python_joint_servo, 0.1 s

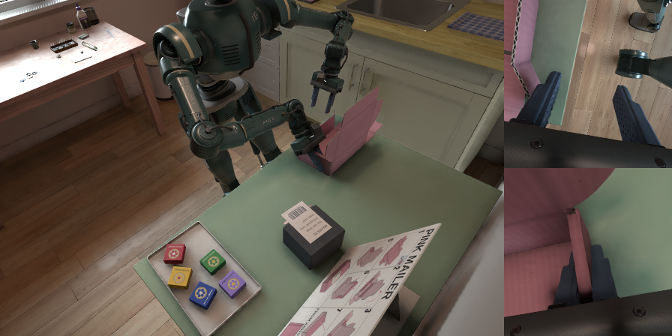R joints 66 24 -91 105 25 -82 86, 513 -47 25, 66 -1 -75, 0 -100 1, 9. L joints 51 61 -62 130 79 -82 -27, 336 175 62, 0 -27 -96, -100 0 0, 56. Torso joints 358. Base. Camera 915 -695 783, -53 46 -71, 70 71 -7
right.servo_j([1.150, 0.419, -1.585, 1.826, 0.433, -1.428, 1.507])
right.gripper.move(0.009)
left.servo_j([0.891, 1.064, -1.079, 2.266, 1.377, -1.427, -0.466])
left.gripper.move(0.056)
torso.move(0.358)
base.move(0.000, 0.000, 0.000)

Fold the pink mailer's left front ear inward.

right.servo_j([1.148, 0.414, -1.597, 1.823, 0.410, -1.433, 1.513])
right.gripper.move(0.000)
left.servo_j([0.821, 1.113, -1.101, 2.230, 1.337, -1.348, -0.549])
